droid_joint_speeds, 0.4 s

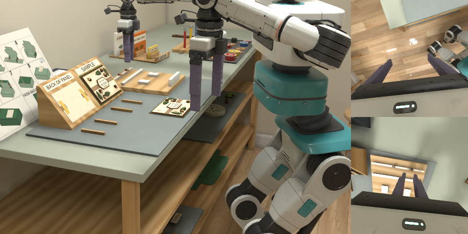R joints 107 53 -115 52 -74 88 21, 543 -511 95, -1 1 -100, -42 -91 -1, 27. L joints 120 67 -97 107 -73 106 6, 400 345 206, 0 0 -100, -57 -82 0, 126. Torso joints 286. Base. Camera 671 1548 626, -15 -92 -36, -99 15 2

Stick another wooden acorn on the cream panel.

[-0.17, -0.04, 0.02, -0.15, 0.03, -0.12, -0.07, 0.79, 0.00, 0.00, 0.00, 0.00, 0.00, 0.00, 0.00, 0.01, 0.000, 0.000, 0.000, 0.000]
